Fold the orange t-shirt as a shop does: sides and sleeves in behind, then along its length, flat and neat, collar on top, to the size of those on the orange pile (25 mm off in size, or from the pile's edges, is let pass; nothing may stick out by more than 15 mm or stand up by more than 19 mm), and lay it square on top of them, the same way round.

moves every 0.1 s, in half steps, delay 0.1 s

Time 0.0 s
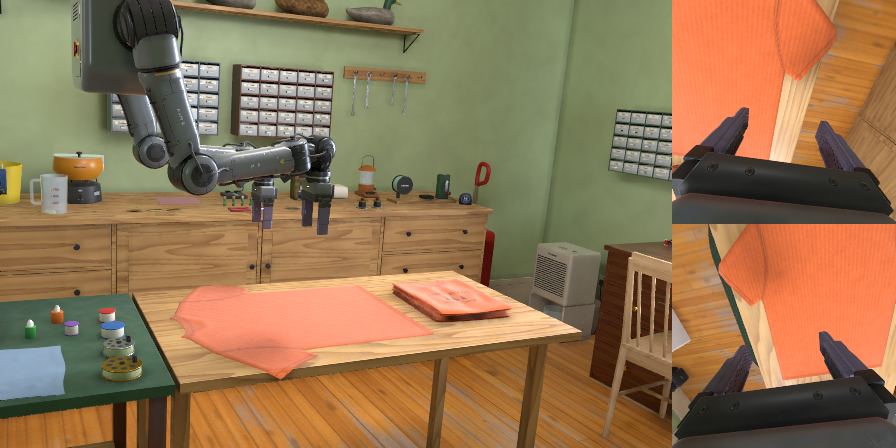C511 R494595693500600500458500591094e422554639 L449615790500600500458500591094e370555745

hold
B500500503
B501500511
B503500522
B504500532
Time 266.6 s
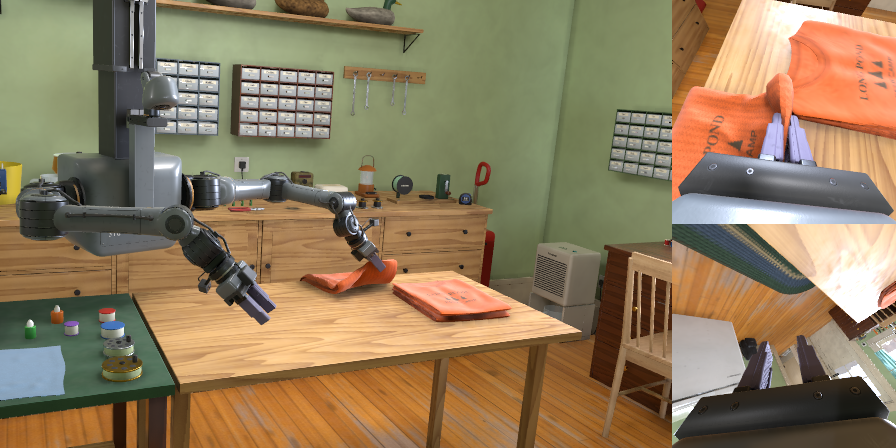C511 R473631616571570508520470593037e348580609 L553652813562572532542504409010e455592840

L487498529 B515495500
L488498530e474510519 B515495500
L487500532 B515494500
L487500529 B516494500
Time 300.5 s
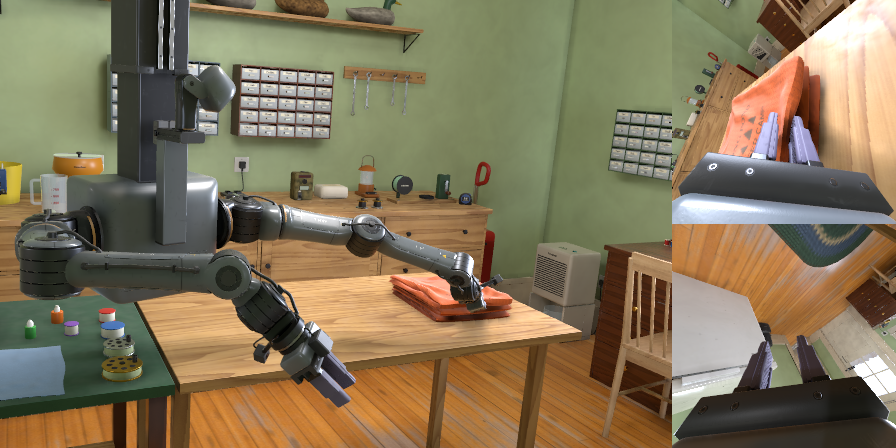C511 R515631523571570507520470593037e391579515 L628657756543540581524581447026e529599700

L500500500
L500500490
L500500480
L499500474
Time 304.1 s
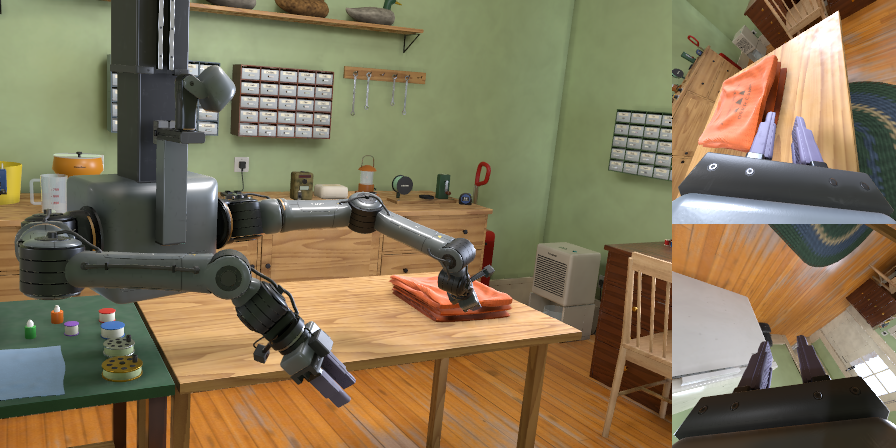C511 R515631523571570507520470593037e391579515 L614647720546550573530569434026e527584706

L508492533487500493500
L511492535486500495500
L512492538485500494500
L512492541485500494496
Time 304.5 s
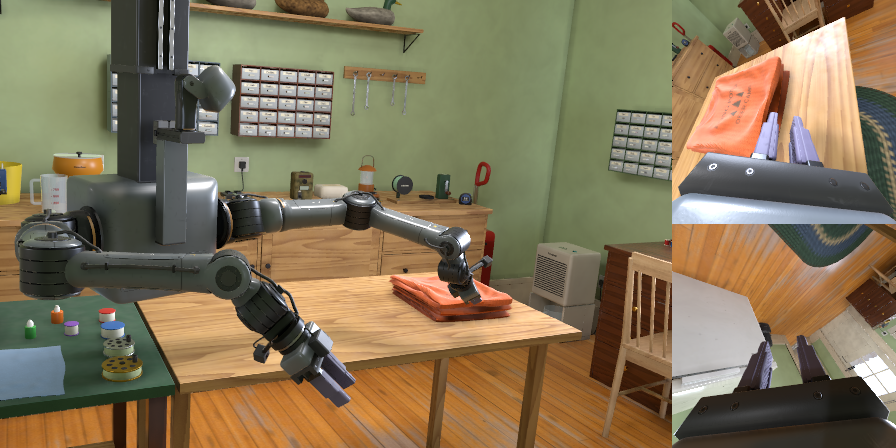C511 R515631523571570507520470593037e391579515 L616645727548555568533561428020e523584715

L511494543485500494500
L511496543483500493500
L511498543484500491500
L513500544484500491496
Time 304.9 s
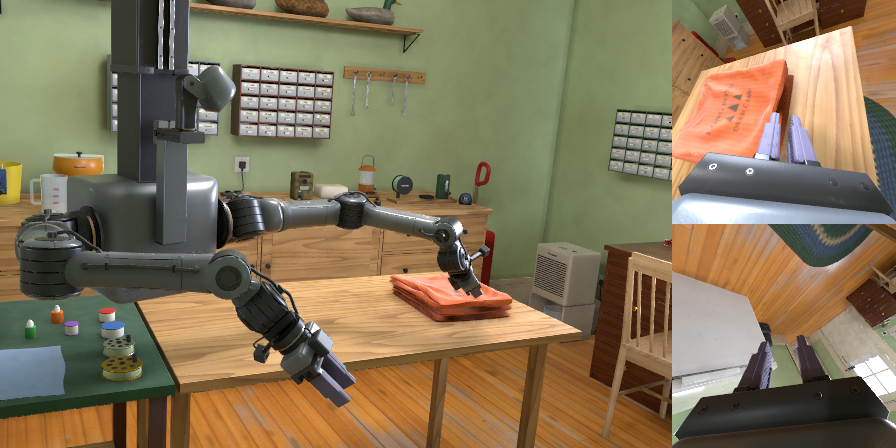C511 R515631523571570507520470593037e391579515 L619644737551560561536549421016e518587725

L514504542483500493500
L512504541485500494500
L512504538486500492500
L510506537487500493497
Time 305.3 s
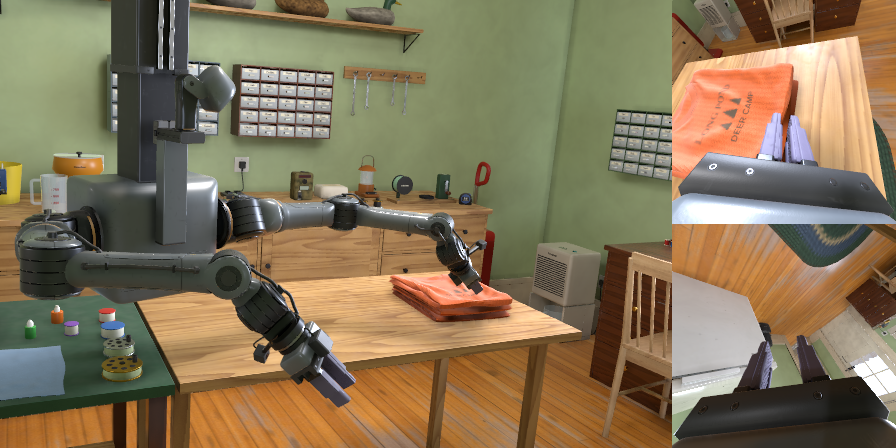C511 R515631523571570507520470593037e391579515 L622645746554565554539537416012e513590731

L510506534486500495500
L509506531489500495500
L508506526491500496500
L506504522491500496500
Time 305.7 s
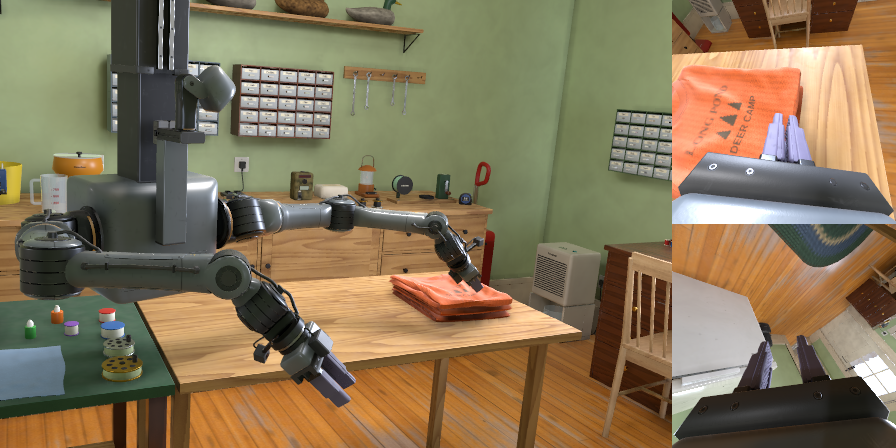C511 R515631523571570507520470593037e391579515 L624646753557567548540528413008e510591734

L503502512
hold
hold
hold
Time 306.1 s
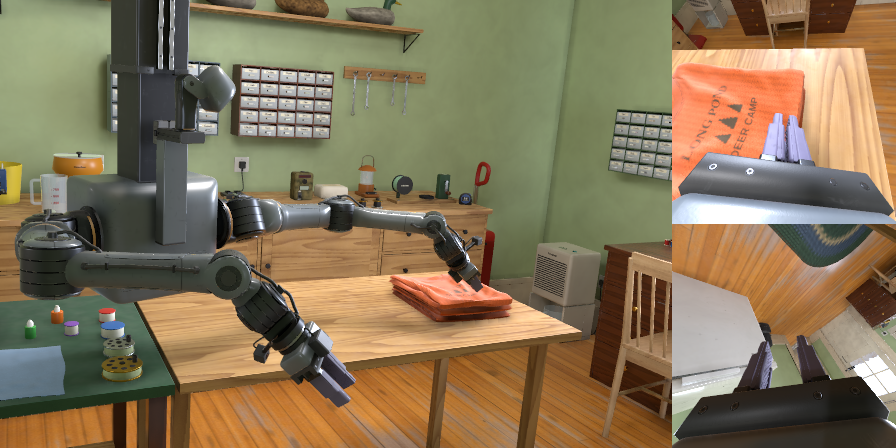C511 R515631523571570507520470593037e391579515 L624647756558568546541525412008e510592735

hold
L502502501
L502506501
L503510500
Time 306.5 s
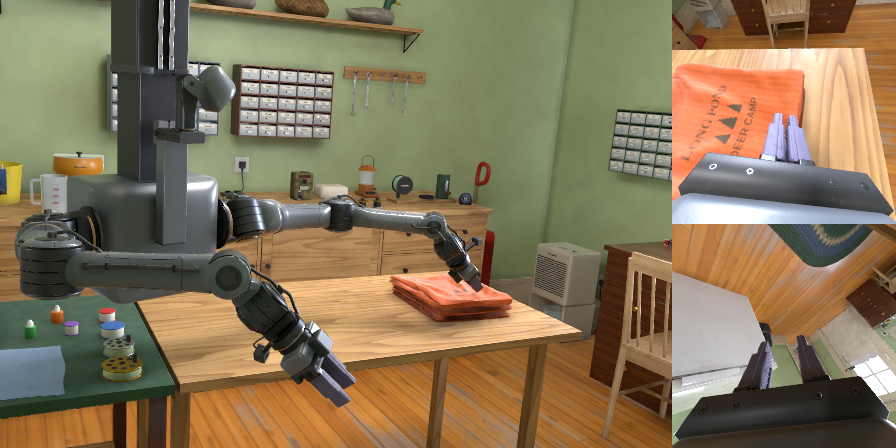C511 R515631523571570507520470593037e391579515 L625647756558568546541525412008e510592735

L503512500
L503510500
L502510501
L502512501
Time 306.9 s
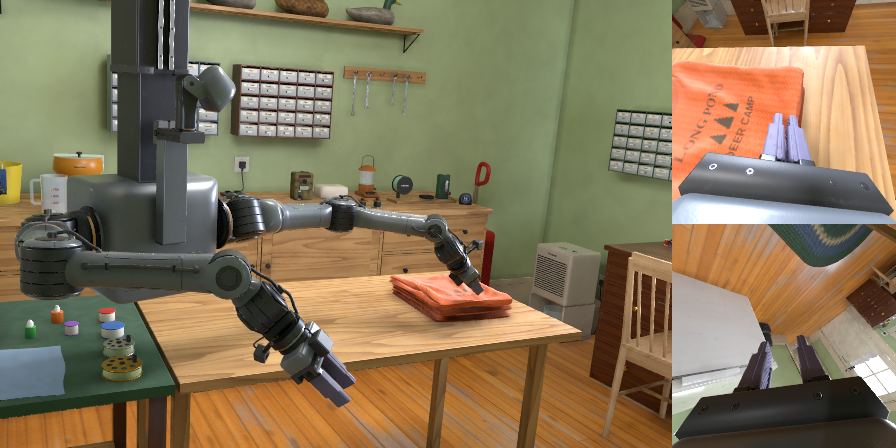C511 R515631523571570507520470593037e391579515 L625650756558567546541525412008e511592734

L502512501
L503510500
L503510500
L503510500
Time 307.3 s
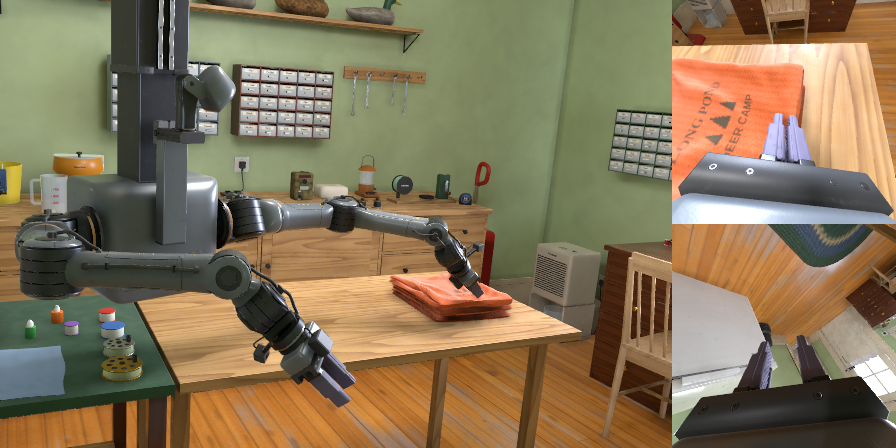C511 R515631523571570507520470593037e391579515 L626652756558567546541525412008e512591733

L503512500
L503512500
L502510501
L500510500
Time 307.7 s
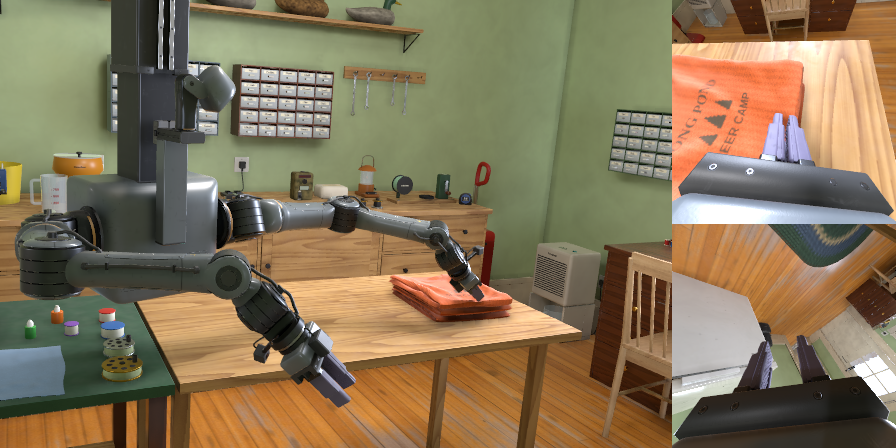C511 R515631523571570507520470593037e391579515 L626655756558567546541525412008e513591732

L500510500
L501510498
L500512500
L500512500
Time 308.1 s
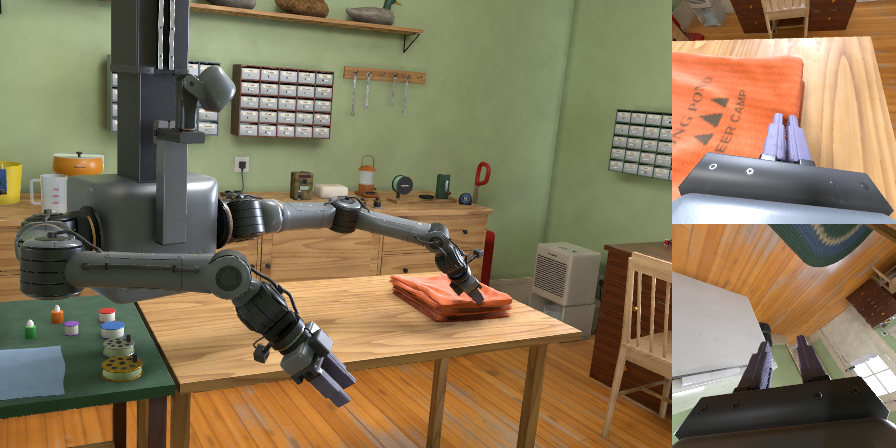C511 R515631523571570507520470593037e391579515 L626657756558567546541525412008e513591731

L499512502
L500510500
L500510500
L500510500500500500497
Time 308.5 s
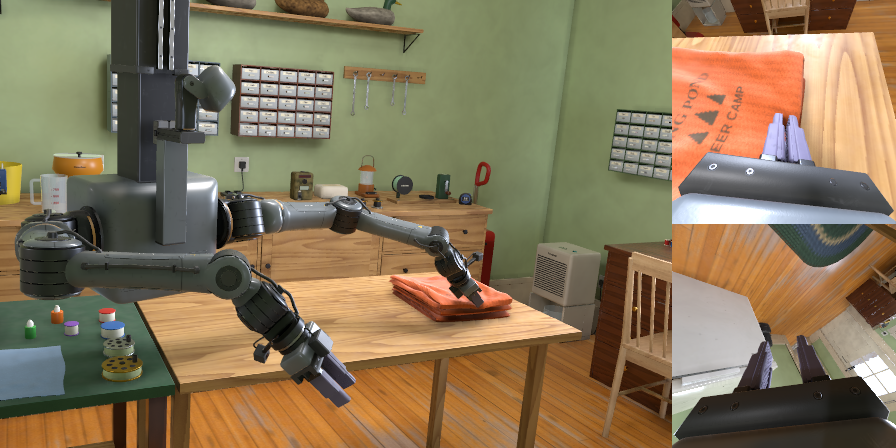C511 R515631523571570507520470593037e391579515 L626659756558567546541525412007e514591730

L498514499
L498500499
L497500500
hold
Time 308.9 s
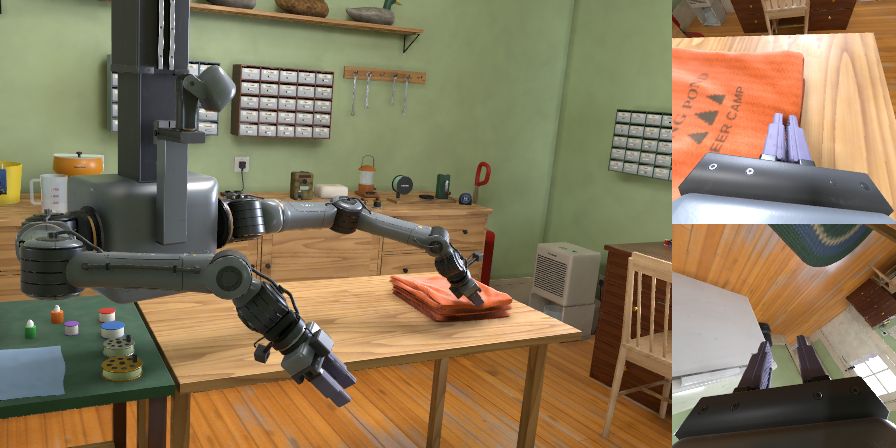C511 R515631523571570508520470593037e391579515 L626659756558567546541524412008e514591730

hold
hold
hold
L500502500500500500507
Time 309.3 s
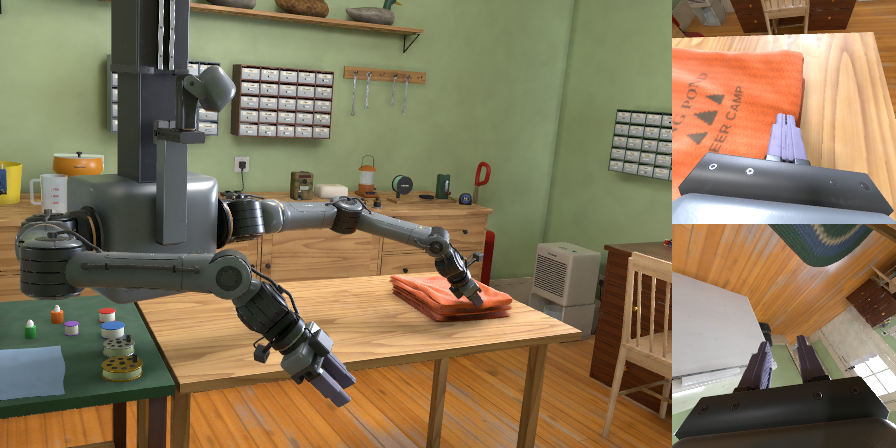C511 R515631523571570507520470593037e391579515 L626660756558567546541525412000e514591730

L499500502
hold
hold
hold
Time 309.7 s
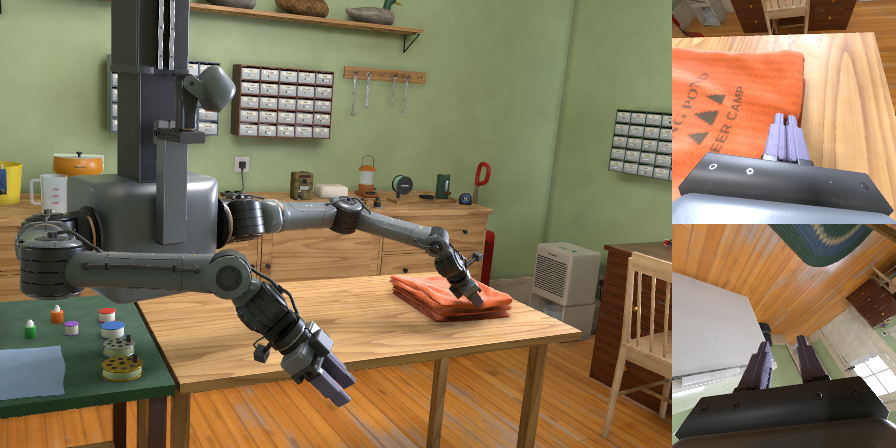C511 R515631523571570507520470593037e391579515 L626659756558567546541525412005e514591730

hold
L498502499
L498504499
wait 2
L498488499
L498470499
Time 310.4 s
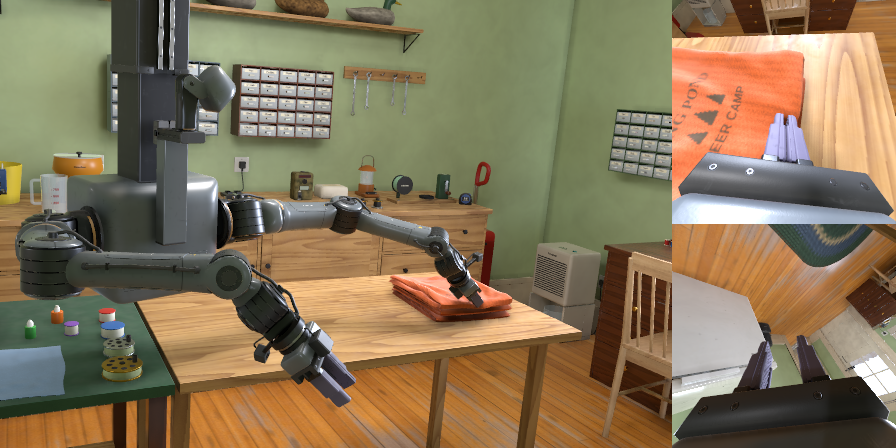C511 R515631523571570507520470593037e391579515 L626659756558567546541525412005e514591730

L500462500
L505462504
L520476507500502497500
L535494513500502493500
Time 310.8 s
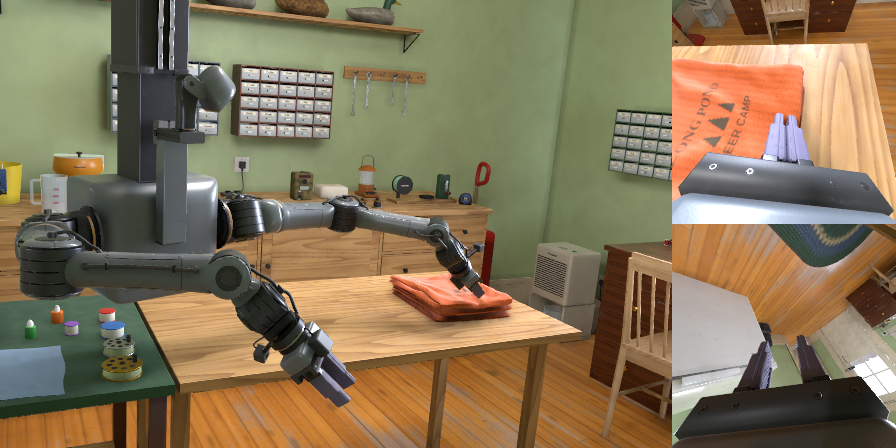C511 R515631523571570508520470593037e391579515 L627651756558567545541524412005e512591732

L543500516500502490500
L544500517500502490500
L543500519500502490500
L541500515500502490500
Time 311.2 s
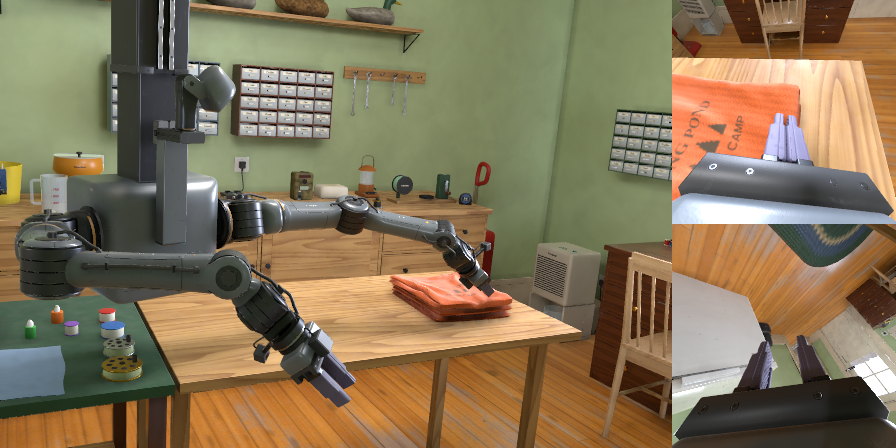C511 R515631523571570507520470593037e391579515 L636651760563563544541521411005e519589724

L524510508
L507520500
L499522502
L500522500
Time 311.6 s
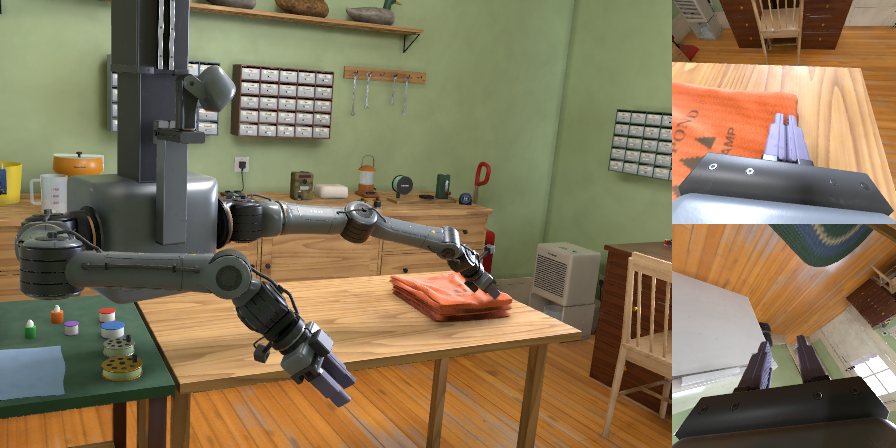C511 R515630522571570507520470593037e391579515 L641654762566561544541520411005e524592715

L500518500
L500512500
L500510500
L500510500
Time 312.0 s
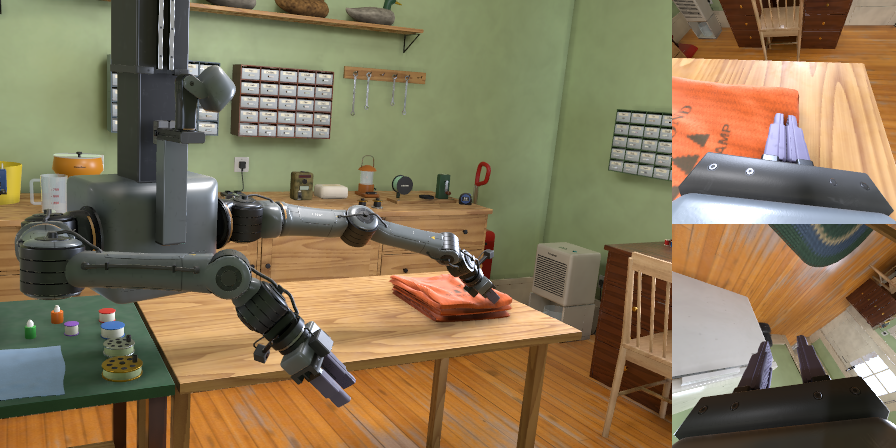C511 R515630523571570507520470593037e391579515 L641657762566561544541520411005e524595713

L500508500
L498502499
L498490499
L499476502
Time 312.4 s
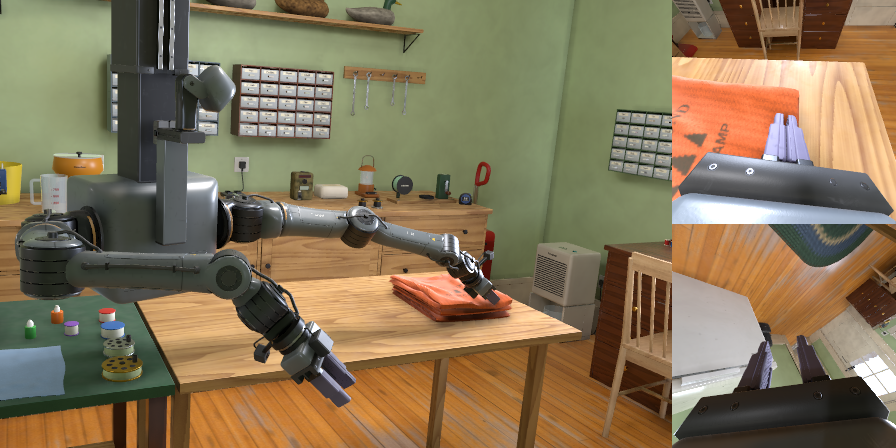C511 R515631523571570507520470593037e391579515 L641658762566561544541520411005e524596713

L499468502
L497468500
L479480495500500503500
L458494487501498506500
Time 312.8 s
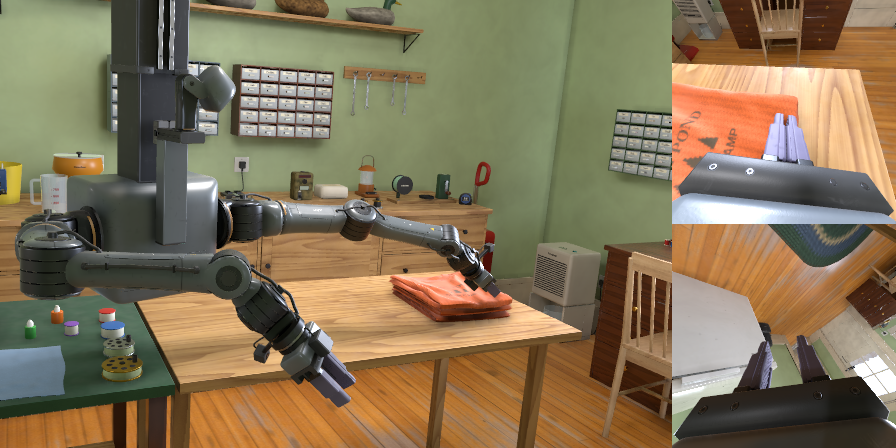C511 R515630523571570507520470593037e391579515 L640651761566561544541520411005e523592716

L447500481501498506500
L447502481499500504500
L450502481498500506500
L450500481500498507500
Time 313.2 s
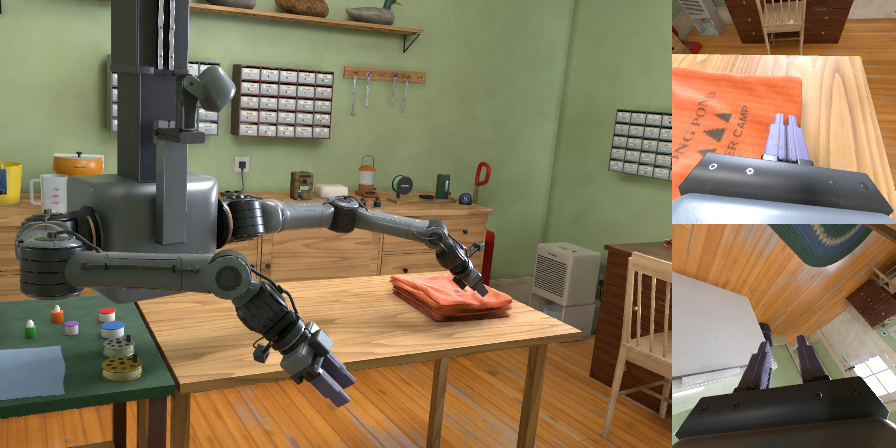C511 R515631523571570508520470593037e391579515 L629651758563564545541522411005e512591732

L450500481501498506500
L449500482501498506500
L447502484500498507500
L453502486
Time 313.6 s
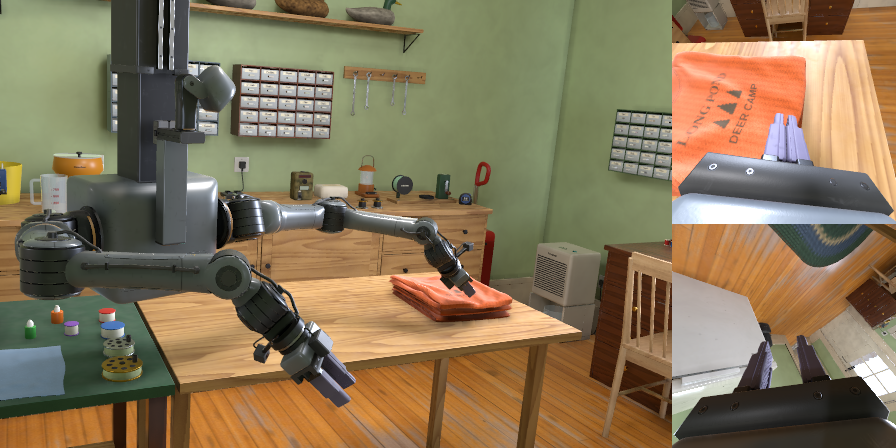C511 R515631523571570508520470593037e391579515 L617651753559566546541524412005e504594740

L471512492500500503500
L490522497500500503500
L500524500
L503522500
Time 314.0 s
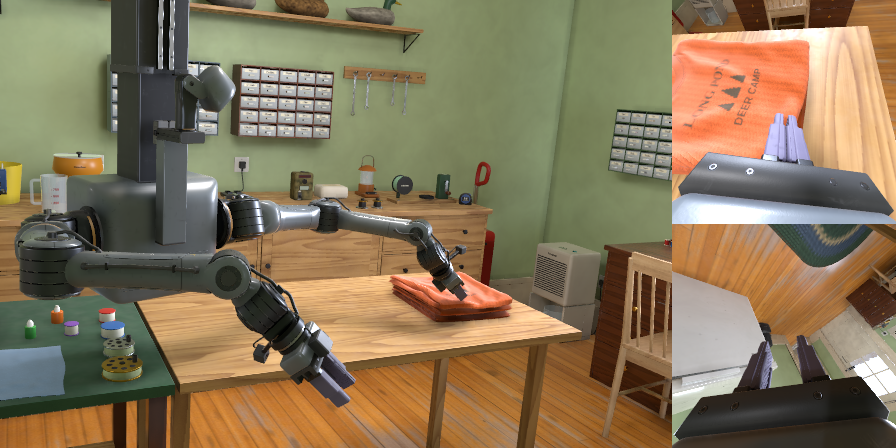C511 R515631523571570507520470593037e391579515 L612654751558568546540525412005e500595744

L500520500
L498516499
L500512500
L500510500
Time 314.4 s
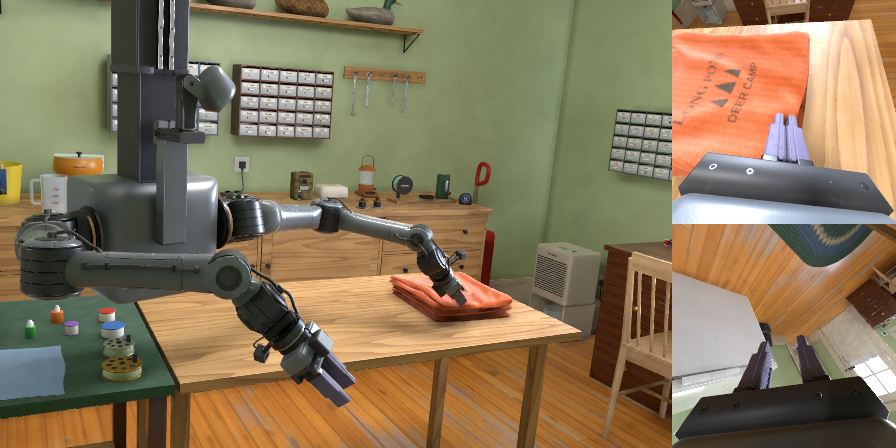C511 R515631523571570507520470593037e391579515 L612658751558568546540525412005e501595743

L499508502
L497502500
L497486500
L499472502
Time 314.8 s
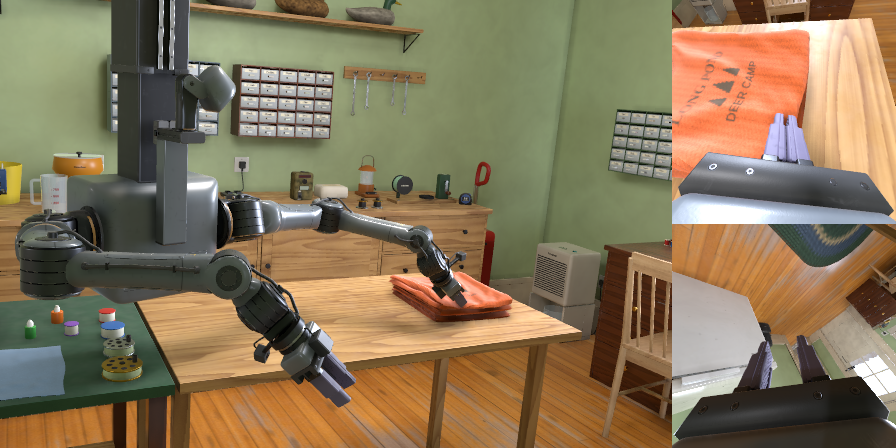C511 R515631523571570507520470593037e391579515 L612658751558568546540525412005e501595743

L502466501
L500466500
L492470501
L484476505
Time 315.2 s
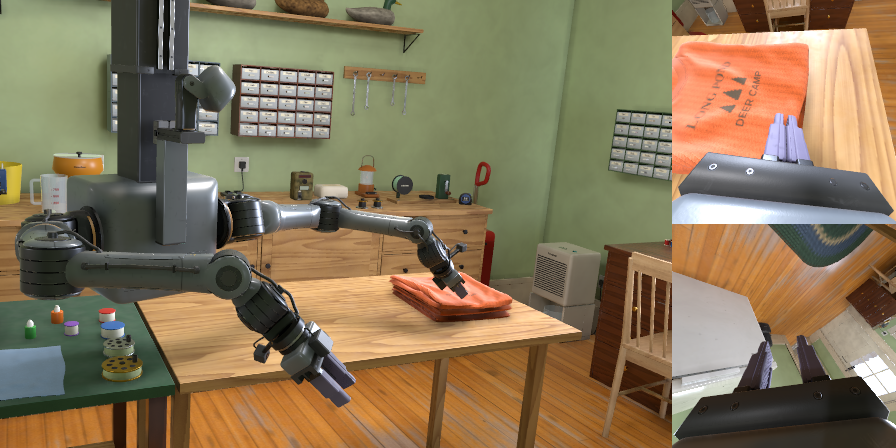C511 R515631523571570507520470593037e391579515 L612651751558568546540525412005e500595743

L478480506
L480484508
L488490503
hold
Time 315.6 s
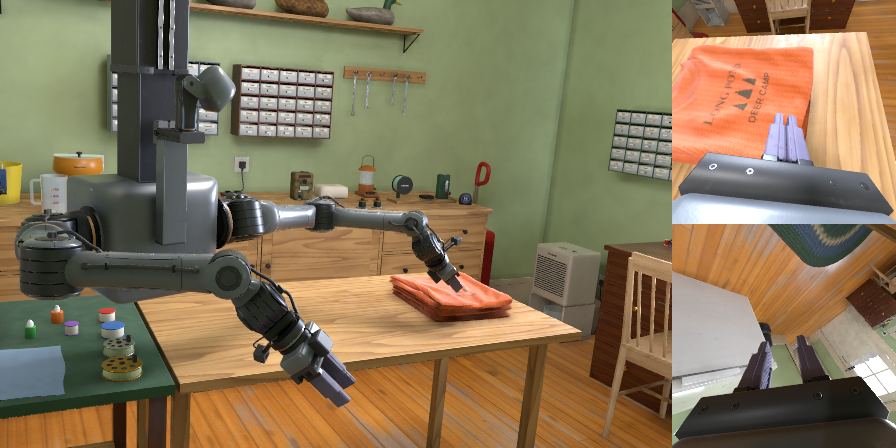C511 R515631523571570508520470593037e391579515 L608647753558568546540525412005e496596746

hold
hold
L479502522492500497516
L456504544485500494530e432530539
L443508555481498491500
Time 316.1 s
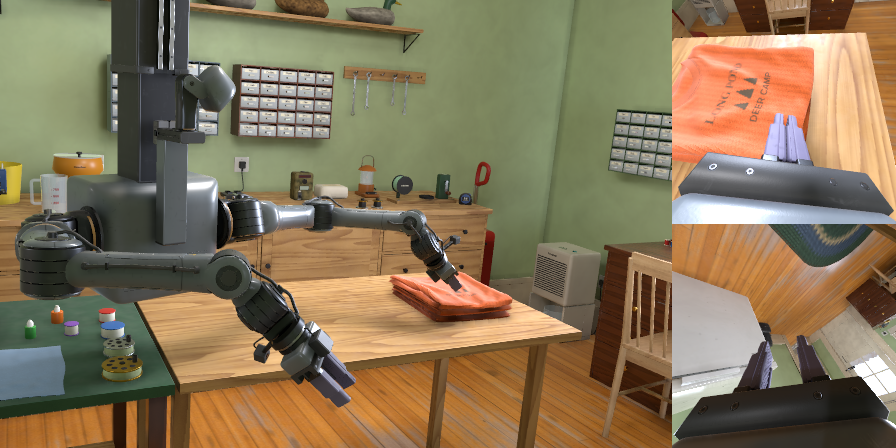C511 R515630522571570507520470593037e391579515 L606647754559568544541522411005e493596748

L446508550481500491538
L459508549486500492500
L467510553487500493540e445520517
L471510553487500493540e451520514
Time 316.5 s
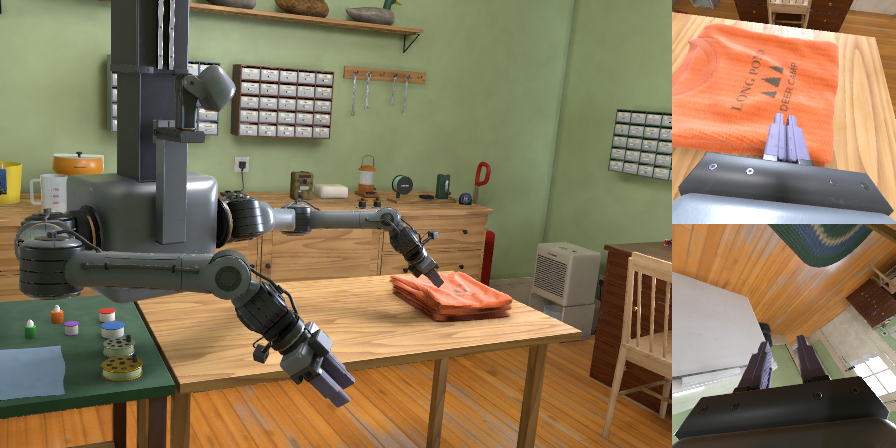C511 R515631523571570508520470593037e391579515 L595649766562569536542508410005e477602756

L471512550489500495540e459518509
L482518531494500498532
L496524509
L501524498
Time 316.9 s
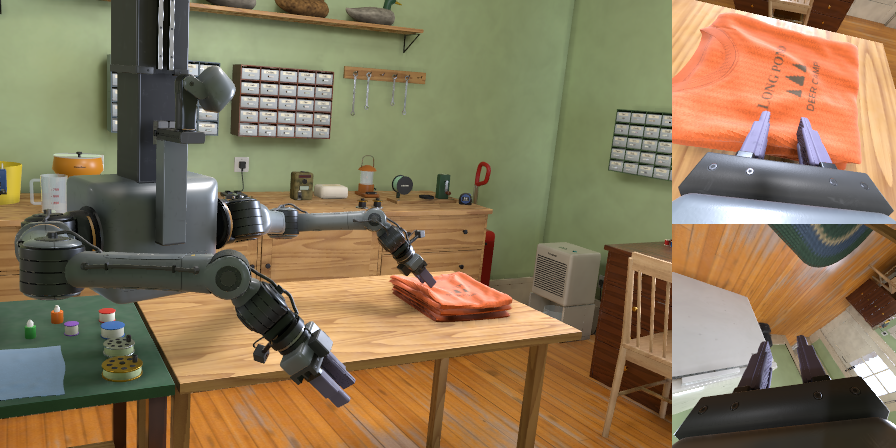C511 R515631523571570508520470593037e391580515 L589652776565570530542500409045e469606758

L498524499
L499520502
L500516500
L501510498
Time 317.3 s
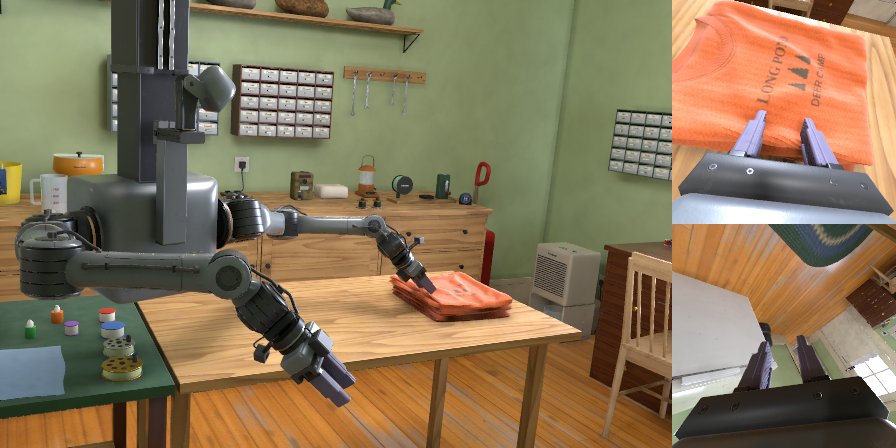C511 R515631523571570507520470593037e391579515 L589657776565570530542500409050e468607758

L501510498
L500508500
L500502500
L498486499e498506499
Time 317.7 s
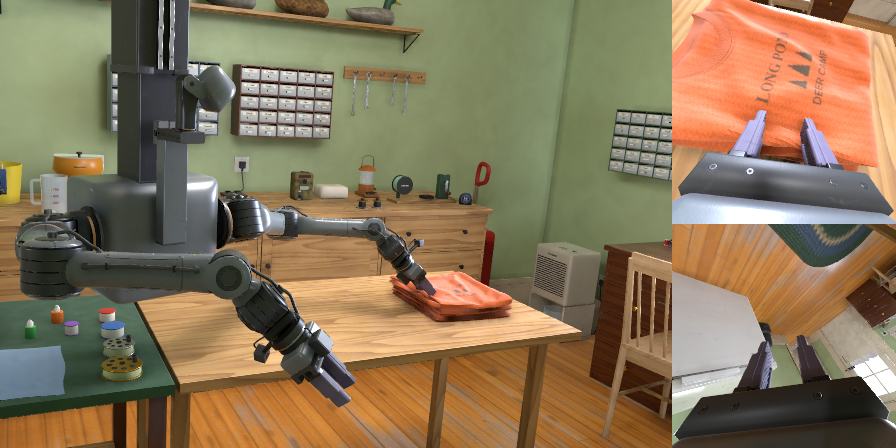C511 R515631523571570507520470593037e391579515 L589658776565570530542500409050e468607758

L498472499
L500466500
L499464504
L491478523
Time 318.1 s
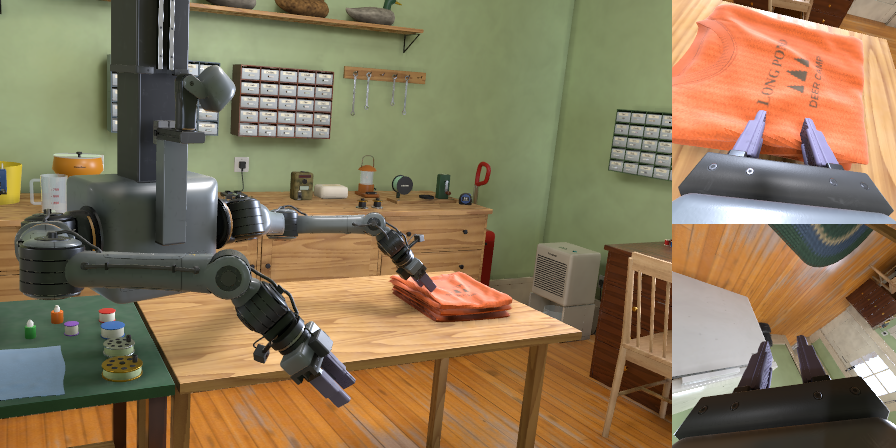C511 R515631522571570507520470593037e391579515 L589654776565570530542500409050e468606758

L481496543
L475502551e476502505
L478504548e480506503
L486512529
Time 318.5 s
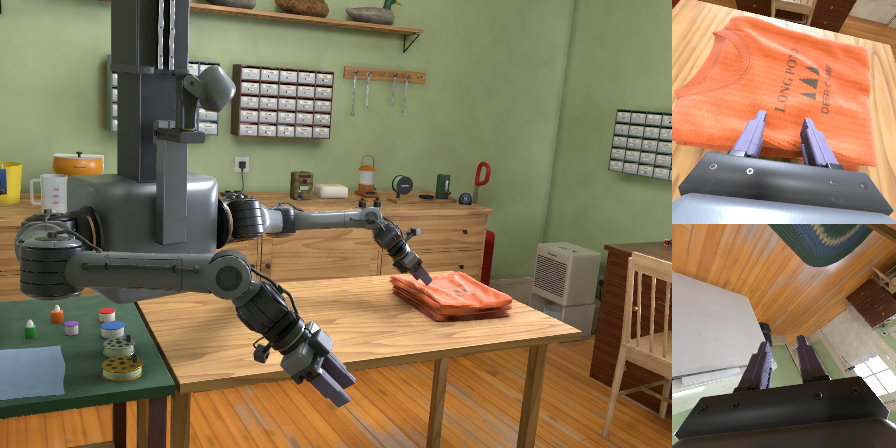C511 R515631523571570508520470593037e391579515 L585651783565570530542500409050e465605759

L497520508
L500524500
L500522500
L500518500
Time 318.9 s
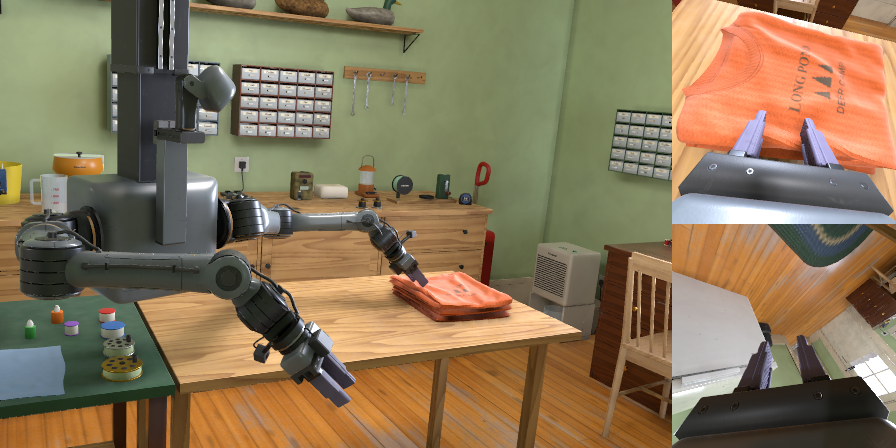C511 R515631522571570507520470593037e391579515 L584655787565570530542500409050e464606759

L500514500
L500512500
L500510500
hold
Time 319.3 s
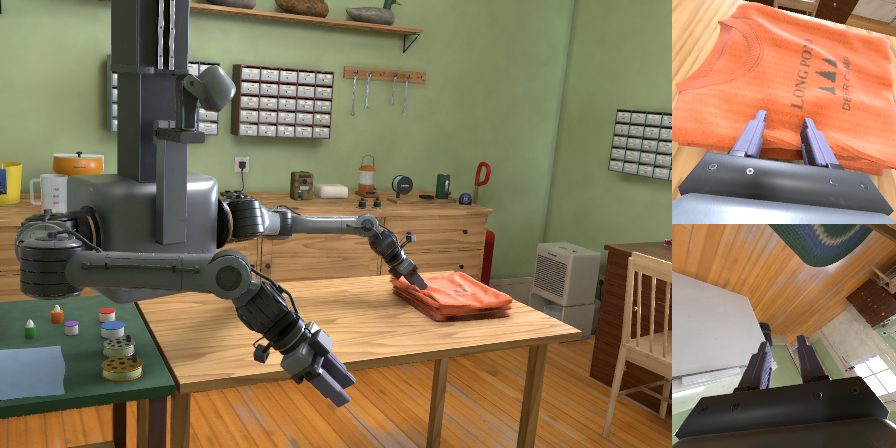C511 R515631523571570507520470593037e391579515 L584658787565570530542500409050e464607759

L500502500
L500488500
L500474500
L500466500e502494501
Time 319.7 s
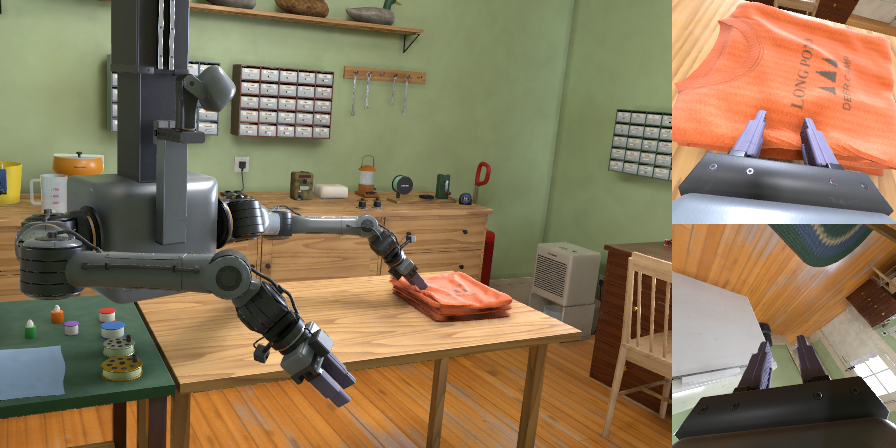C511 R515631523571570507520470593037e391579515 L584657787565570530542500409050e464607759

L498468503e497500500
L488480526
L476492550
L470498562
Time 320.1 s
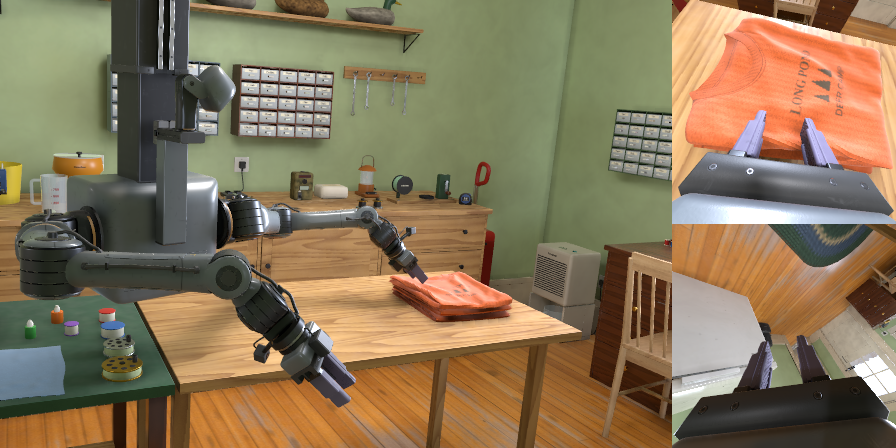C511 R515630522571570507520470593037e391579515 L583651789565570530542500409050e463606759

L470498562
L471498560e486500502
L473500554e489500502
L484510533
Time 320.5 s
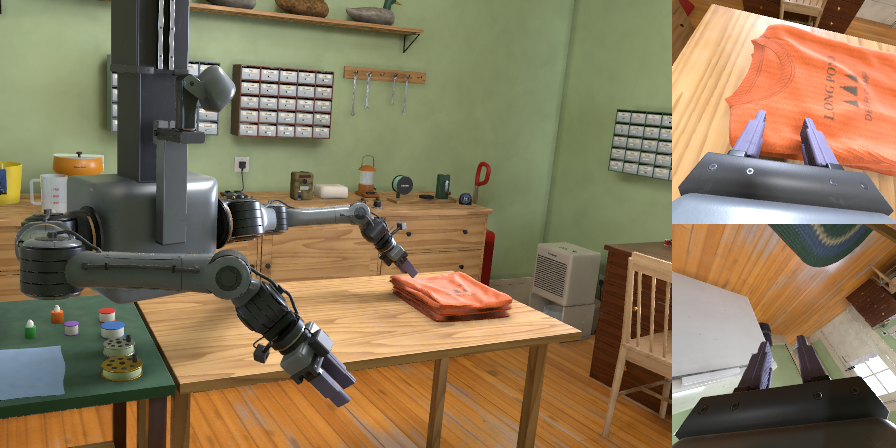C511 R515631523571570508520470593037e391579515 L576651803565570530542500409050e459604760

L495520511
L500526500
L501526498
L500520500
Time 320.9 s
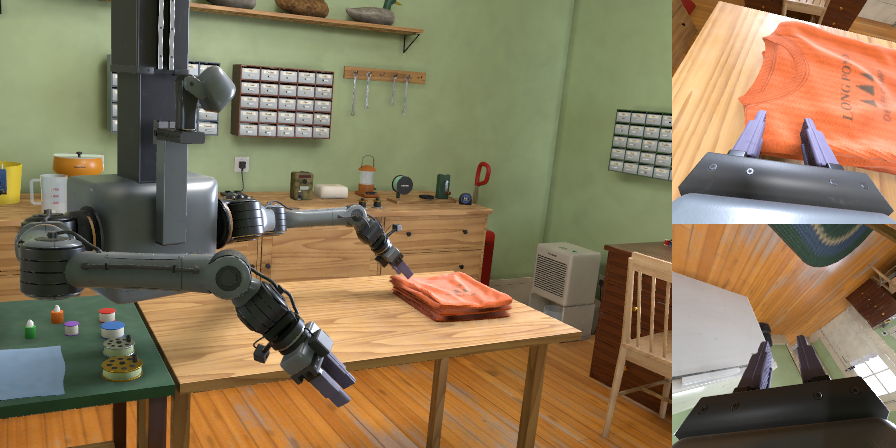C511 R515631523571570507520470593037e391580515 L574654807565570530542500409050e459605760

L499514502
L500512500
L500510500
hold
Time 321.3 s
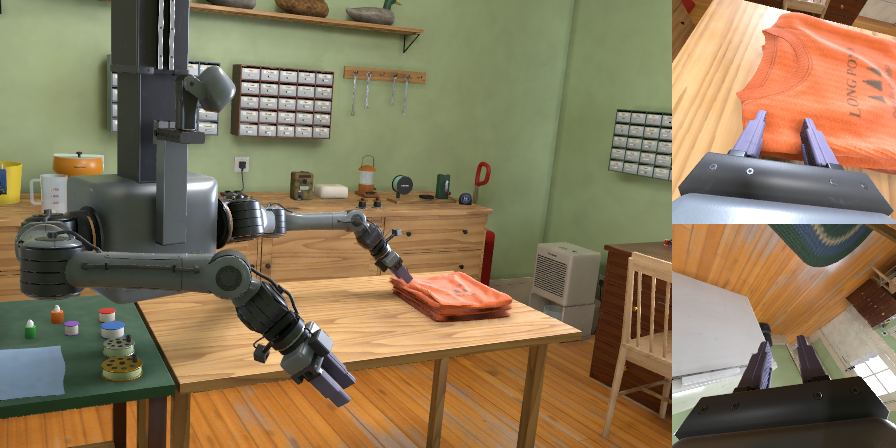C511 R515631523571570507520470593037e391580515 L574658807565570530542500409050e459606760

hold
L500488500
L500472500
L500464500
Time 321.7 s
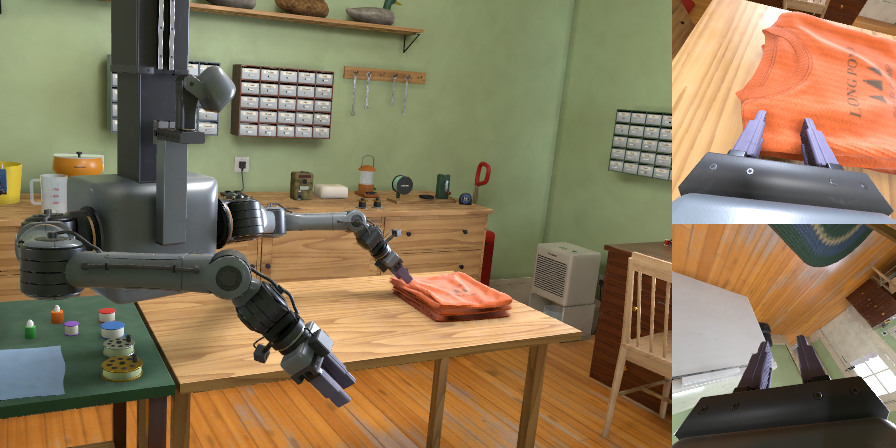C511 R515631523571570507520470593037e391580515 L574657807565570530542500409050e459606760

L500464500e497494500
L501478498e500498500
hold
hold
